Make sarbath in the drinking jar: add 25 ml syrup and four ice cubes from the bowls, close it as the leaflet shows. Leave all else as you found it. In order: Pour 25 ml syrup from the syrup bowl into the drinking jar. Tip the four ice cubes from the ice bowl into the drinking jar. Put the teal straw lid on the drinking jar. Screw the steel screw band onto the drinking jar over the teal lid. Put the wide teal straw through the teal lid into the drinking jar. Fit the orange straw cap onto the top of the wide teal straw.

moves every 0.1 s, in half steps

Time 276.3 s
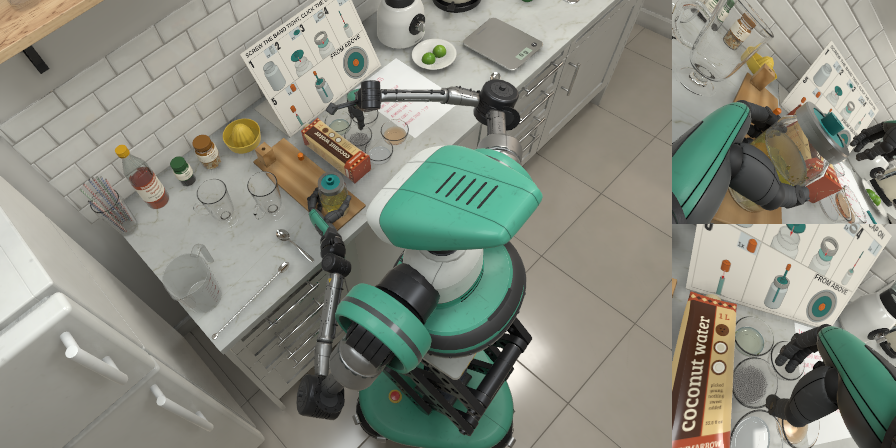C559 R481799515499600500474500597037t515522624i524573625m506573625r490540566l478539560e573769492 L459811457545509589589500455072t516495624i521408626m504408625r487407621l473409609e450819321

R598526582500528500500
R598526582500528500500
R598526582500528500500 Lt499461493
R598526582500528500500
R597526583500528500500
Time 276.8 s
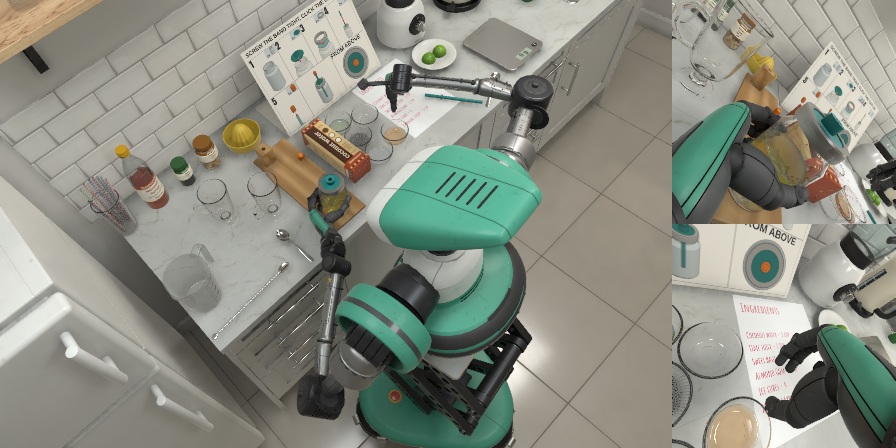C559 R508806537498600500500500600038t515520624i524573625m506573626r490540566l478539560e591762486 L460811457545509589589500455072t515495624i521409626m504408625r487407621l473409609e450819321

R597526583500528500500
R597528581501528499500
R585528570501524499500
R570530557500520500500 L500500500500500500500
R548528540501514501500
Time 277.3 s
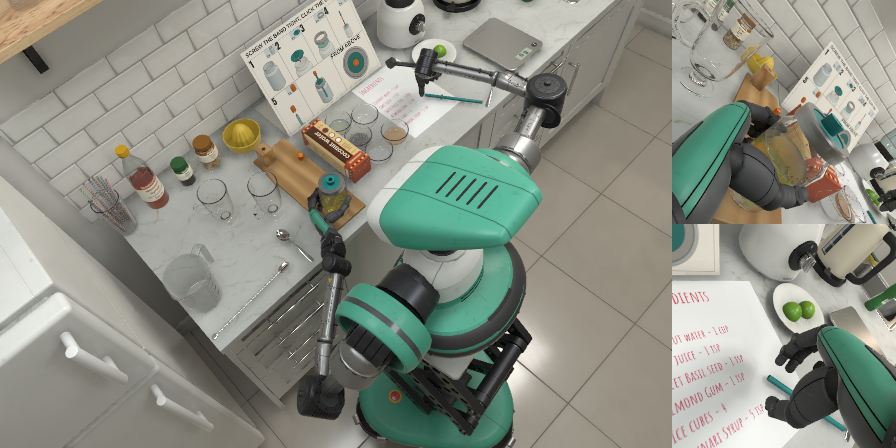C559 R531814556498600499522501597038t515520624i524573625m506573626r490540566l478539560e597758483 L460811457545509589589500455072t515495624i521409626m504408625r487407621l473409609e451819321

R528526525503508500500
R512520511
R503514503
R500506500500500500500
R499502499
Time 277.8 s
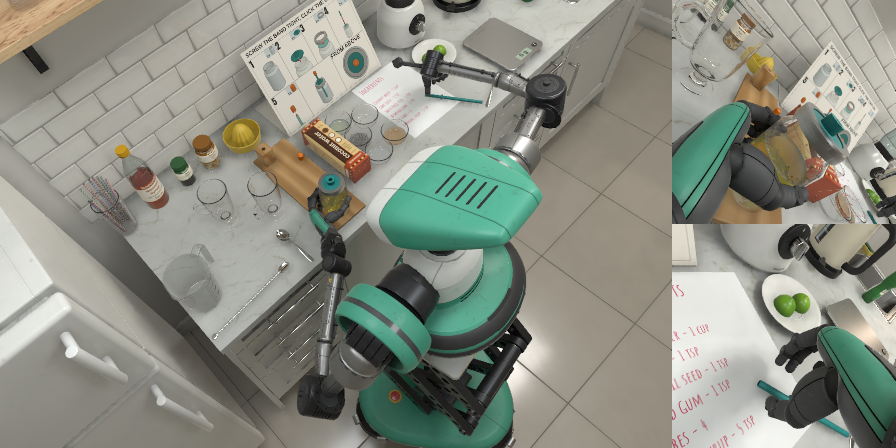C559 R535819559498600501526500597038t515520624i524573625m506573626r490540566l478539560e597759483 L460811457545509589589501455072t515495624i521409626m504408625r487407621l473409609e451819321

hold
hold
hold
hold
R499500501 L499500501
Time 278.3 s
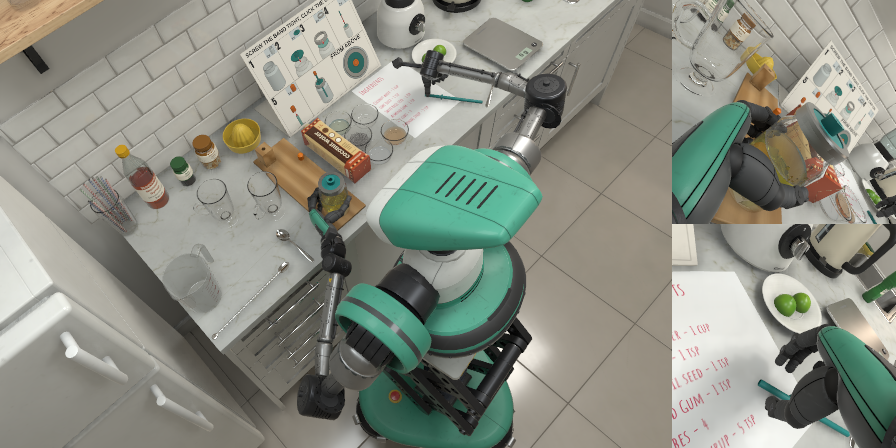C559 R535819559498600500526500597038t515520624i524573625m506573626r490540566l478539560e597759483 L460811457545509589589501455072t515495624i521409626m504408625r487407621l473409609e451819321

Lm501511499r501507501l501504501
R499498501
hold
Lr501506500l500502501
hold
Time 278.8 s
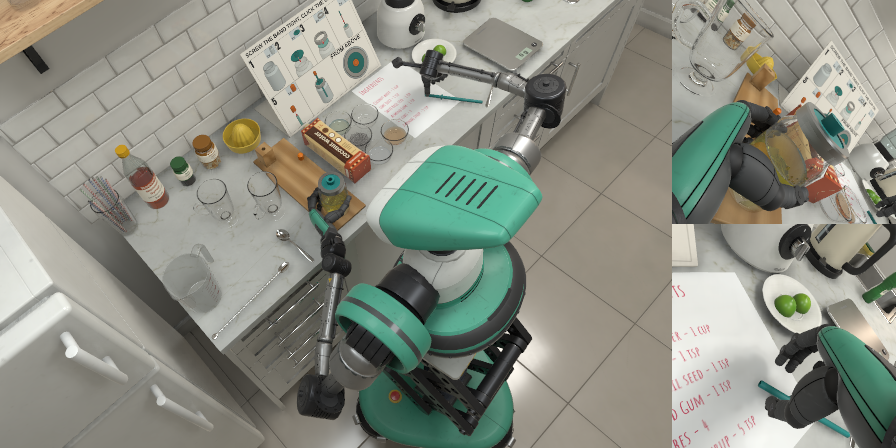C559 R535819560498600500526500597038t515520624i524573625m506573626r490540566l478539560e597759483 L459811457545509589589500455072t515495624i521409626m504408625r488407622l473409609e451819321

R500504500
R501510499 Ll500504501
R503518497
R503524497
R501526499 Ll500502501
